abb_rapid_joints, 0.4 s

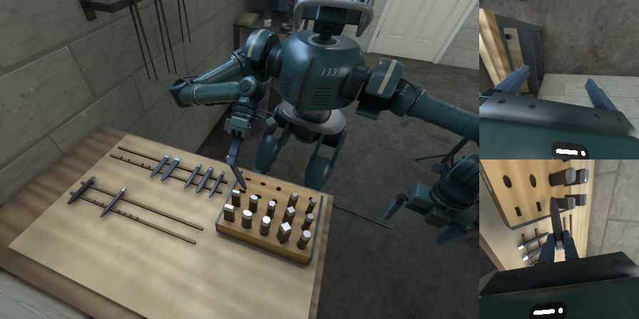R joints 73 31 -64 126 -138 100 -29, 472 -67 153, 70 13 -71, 67 25 70, 17. L joints 75 82 -62 109 92 -103 27, 379 420 114, 0 0 -100, 0 100 0, 110. Torso joints 286. Base. Camera 852 190 664, -58 -35 -74, -53 85 1
T_ROB_R: MoveAbsJ [72.8,30.5,-64.0,126.2,-137.7,99.9,-29.3], vmax, fine, tool0;
T_ROB_R: g_MoveTo 17.3;
T_ROB_L: MoveAbsJ [74.9,82.4,-62.1,109.4,92.4,-102.8,26.8], vmax, fine, tool0;
T_ROB_L: g_MoveTo 110.0;
Set_torso [285.9];
Set_base [0.0,0.0,0.0];

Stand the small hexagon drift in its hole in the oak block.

T_ROB_R: MoveAbsJ [87.7,17.2,-76.4,115.9,-131.7,97.4,-63.2], vmax, fine, tool0;
T_ROB_R: g_MoveTo 0.4;
T_ROB_L: MoveAbsJ [74.7,82.5,-62.3,109.5,92.4,-102.5,26.8], vmax, fine, tool0;
Set_torso [287.6];
Set_base [0.0,-0.3,0.0];
